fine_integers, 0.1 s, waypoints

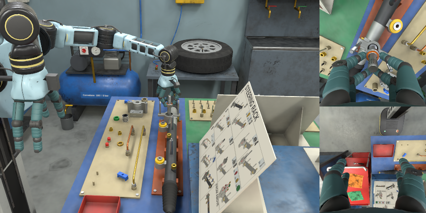R 309 -361 411, 0 0 -100, 0 100 0, 112, tips 19 -66 131, 19 66 131, -19 66 131, -19 -66 131. L 555 322 129, 0 0 -100, -88 -48 0, 25, tips 18 21 131, 19 -21 131, -19 -6 126, -19 5 127. Base. Camera 594 -893 757, -5 88 -47, 100 6 0
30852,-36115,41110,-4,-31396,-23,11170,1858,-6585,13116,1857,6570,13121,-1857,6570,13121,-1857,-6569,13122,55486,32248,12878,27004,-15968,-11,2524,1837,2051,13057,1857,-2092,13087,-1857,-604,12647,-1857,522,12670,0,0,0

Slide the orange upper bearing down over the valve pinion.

30868,-36155,41093,-1,-31409,-17,11170,1858,-6583,13116,1857,6567,13122,-1857,6567,13123,-1857,-6567,13123,55442,32233,9733,27017,-15993,54,1076,1841,317,12454,1857,697,11888,-1857,479,12102,-1857,-563,12118,12,-40,-3
